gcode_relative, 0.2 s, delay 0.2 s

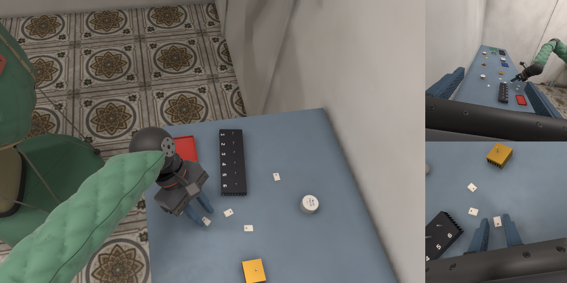R 603 -472 32, 43 -41 -81, -70 -71 -1, 26. L 829 -4 312, -6 -100 -7, -100 7 -3, 110. Camera 544 -732 778, 13 51 -85, 98 -17 5

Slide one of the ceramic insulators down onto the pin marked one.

T1 G91 G1 X0.3 Y-0.4 Z-4.4
